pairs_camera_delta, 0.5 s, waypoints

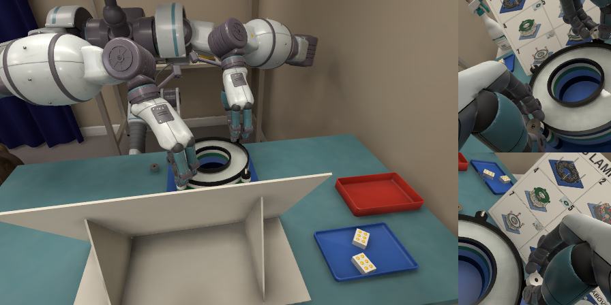R -112 43 592, 1 81 58, 59 46 -66, 17, tips 22 40 153, 33 75 153, 8 78 154. L 19 -59 734, 1 81 58, -36 -54 76, 17, tips 22 -38 153, 34 -75 154, 8 -75 154. Base. Camera 482, -2 -81 -59

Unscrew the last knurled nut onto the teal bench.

R: position x=+0 y=+0 z=-3 rotation rx=-0.2 ry=-15.6 rz=-11.9 grip=-15 thumb thumb_x=+1 thumb_y=+11 thumb_z=-3 index index_x=+0 index_y=-2 index_z=-1 middle middle_x=+0 middle_y=-4 middle_z=-2 | L: position x=+0 y=-1 z=-2 rotation rx=-0.4 ry=-15.7 rz=-12.0 grip=-15 thumb thumb_x=+1 thumb_y=-13 thumb_z=-3 index index_x=-2 index_y=+7 index_z=-2 middle middle_x=+0 middle_y=+5 middle_z=-2 | base forward=+0 left=+0 turn_left=+0.0
